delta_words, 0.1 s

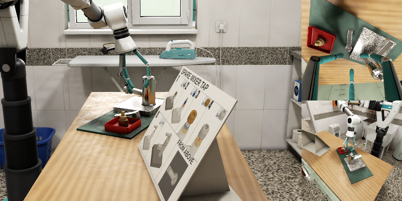R -60 353 1470, 24 97 4, 51 -16 85, 63, tips 0 -38 199, 33 19 199, -33 19 199. Camera 484, 0 27 96, 100 0 0

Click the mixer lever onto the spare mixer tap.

R left 9 down 49 near 13 tipnear 1 ccw 6 tipright 4 open 1t500500500i500500500m500500500
